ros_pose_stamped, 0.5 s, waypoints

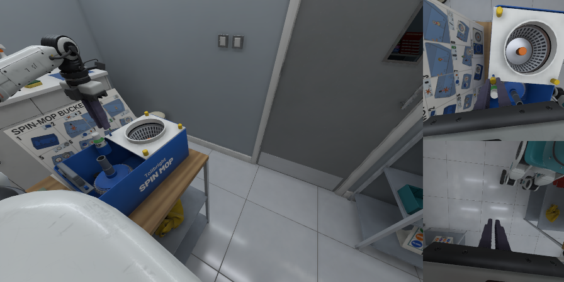R 361 -280 310, 0 2 -100, -6 100 2, 9. L 312 674 232, 0 0 -100, 29 -96 0, 17. Base. Head 34 40. Camera 140 48 569, 63 43 -65, 56 -83 0
right_pose: {position: {x: 0.3613, y: -0.2798, z: 0.3098}, orientation: {x: 0.033, y: -0.999, z: -0.008, w: 0.000}}
right_gripper: {position: 0.0087}
left_pose: {position: {x: 0.3122, y: 0.6735, z: 0.2319}, orientation: {x: -0.989, y: -0.145, z: -0.001, w: 0.001}}
left_gripper: {position: 0.0167}
base: {forward: 0.0000, left: 0.0000, turn_left: 0.000}
head: {pan: 0.599, tilt: 0.701}

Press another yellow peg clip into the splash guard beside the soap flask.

right_pose: {position: {x: 0.3613, y: -0.2797, z: 0.3098}, orientation: {x: 0.033, y: -0.999, z: -0.008, w: 0.000}}
right_gripper: {position: 0.0093}
left_pose: {position: {x: 0.3120, y: 0.6726, z: 0.1944}, orientation: {x: -0.989, y: -0.146, z: -0.002, w: 0.000}}
left_gripper: {position: 0.0084}
base: {forward: -0.0002, left: 0.0000, turn_left: 0.000}
